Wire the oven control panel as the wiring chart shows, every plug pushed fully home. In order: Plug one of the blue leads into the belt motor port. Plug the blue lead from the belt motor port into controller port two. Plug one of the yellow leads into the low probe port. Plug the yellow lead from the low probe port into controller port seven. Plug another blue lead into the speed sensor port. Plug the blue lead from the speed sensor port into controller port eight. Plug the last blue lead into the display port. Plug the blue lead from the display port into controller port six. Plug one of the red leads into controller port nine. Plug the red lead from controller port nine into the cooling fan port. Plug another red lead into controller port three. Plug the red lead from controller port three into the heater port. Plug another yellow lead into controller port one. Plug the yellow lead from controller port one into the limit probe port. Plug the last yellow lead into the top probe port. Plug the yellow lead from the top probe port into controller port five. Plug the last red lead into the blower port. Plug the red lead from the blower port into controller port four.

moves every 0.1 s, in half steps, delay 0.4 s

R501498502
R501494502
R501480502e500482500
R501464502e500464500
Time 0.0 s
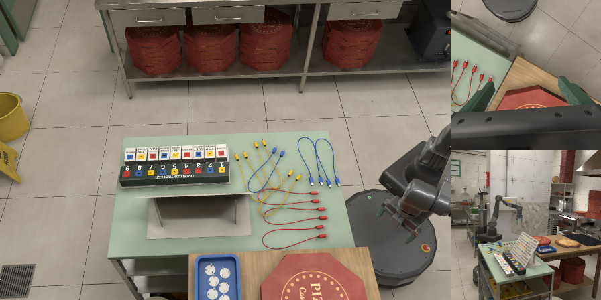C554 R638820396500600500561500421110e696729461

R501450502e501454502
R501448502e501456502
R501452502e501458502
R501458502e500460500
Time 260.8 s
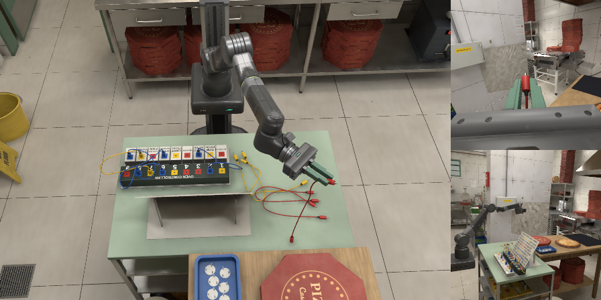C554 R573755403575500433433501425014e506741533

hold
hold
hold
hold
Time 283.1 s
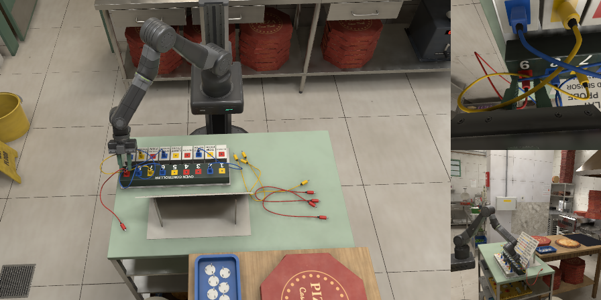C554 R389860482503583444600500505026e436738551

R502404515
R500418509
R501436506
R501462502
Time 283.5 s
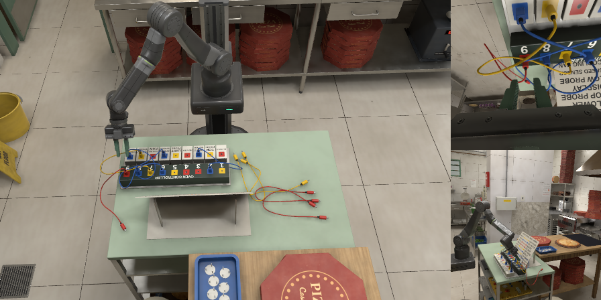C554 R389842488503583444600500505026e443728561

R503484501
R503498501
hold
hold
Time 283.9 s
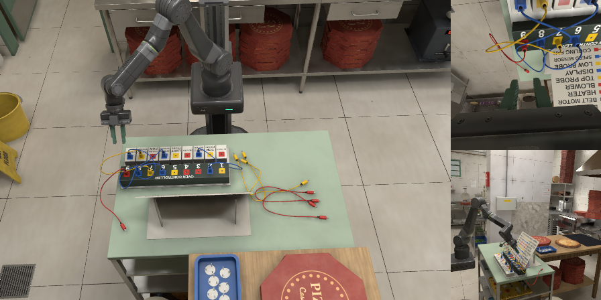C554 R389825491503583444600500505026e449722569

hold
hold
R503500501
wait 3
R500472504497502502500
R499446507493506504500
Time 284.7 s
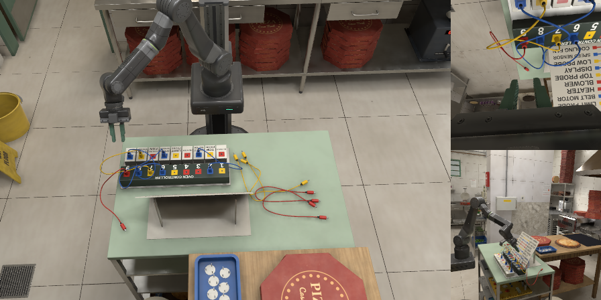C554 R389823491503583444600500505026e450722570

R499424510490516494500
R500414504490526478500
R505406481489534465500
R515414453492536457500
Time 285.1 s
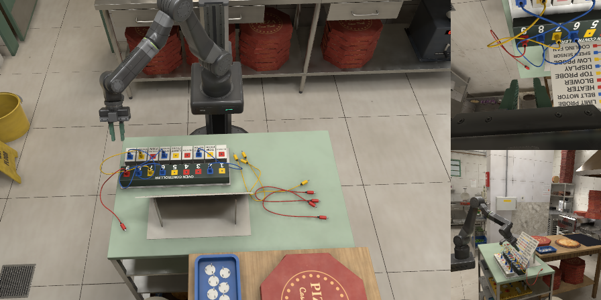C554 R389820491501582443600501503026e451721571

R525454419497536446500
R529502396506534437500
R523540395512536436500
R517558408516536436500
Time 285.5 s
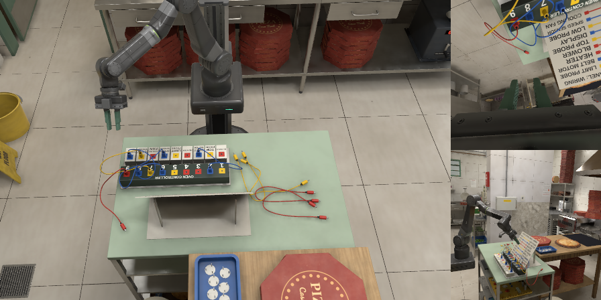C554 R389801489503577437597482483026e456718577

R513566421518538439500
R507570432520540443500
R504574438521542444500
R500576443523542443500
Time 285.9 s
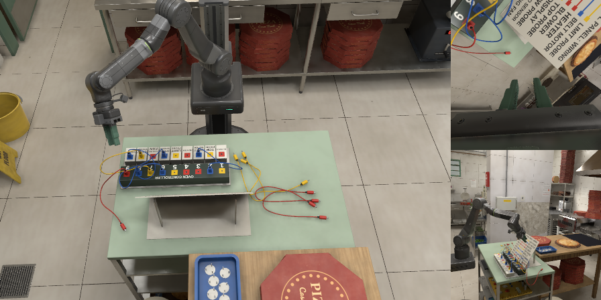C554 R394803468521575438572445458026e449724565

R497578446524544445500
R496580447525544447500
R497580449523546448500
R494582453523546448500
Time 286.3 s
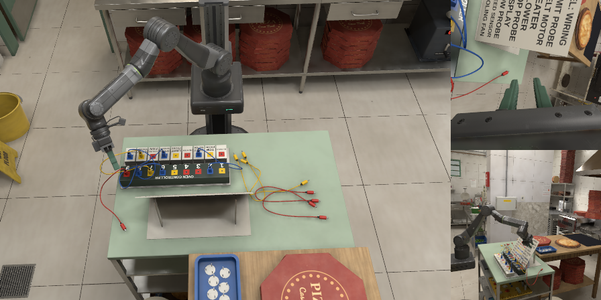C554 R394819453535573441527432432026e438738549

R493580456524544450500
R492578458524544452500
R493572460521542456500
R493568467519538460500
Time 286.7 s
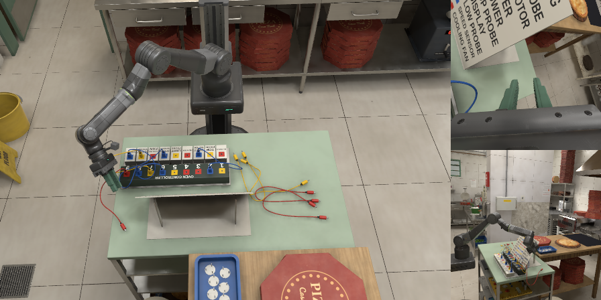C554 R393837441544567440476445420026e429754537

R493564472518534462500
R493560476516532468500
R496554481513524474500
R499544489508516482500
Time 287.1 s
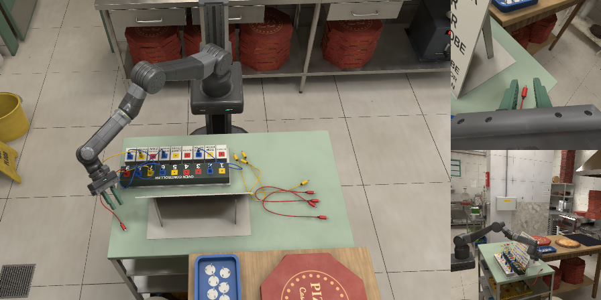C554 R391854432548561437437474427026e423772529

R500526496504510491500
R501506502
hold
hold
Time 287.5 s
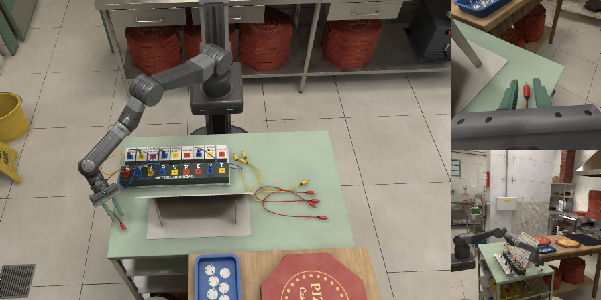C554 R390867426548558434420498440026e420785524

hold
hold
R506510499500498500500
R510522494
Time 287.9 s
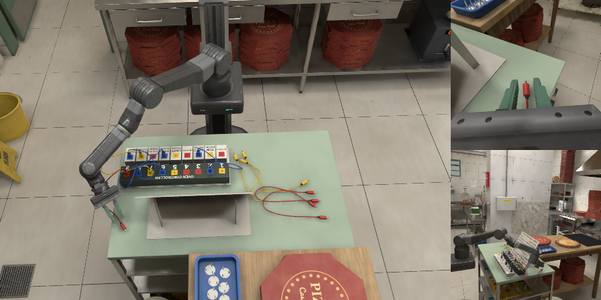C554 R389869426548557433418501442026e419788524

R512532493498498501500
R510532494498498501500
R506532499
R504524500
R504516502
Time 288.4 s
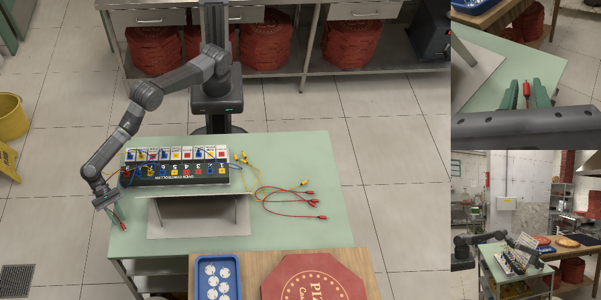C554 R390872425548557434419501441026e419790523

R501510502
R501504502
hold
R504498502500500500475
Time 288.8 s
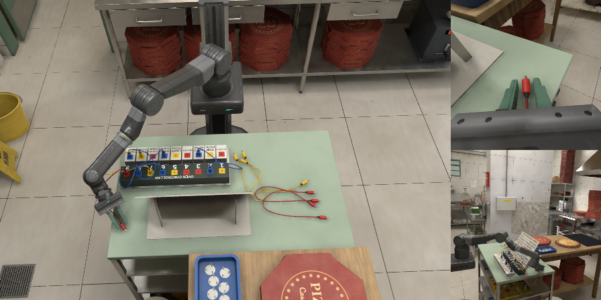C554 R391879424549557434419500441026e419795522

hold
hold
hold
hold
hold
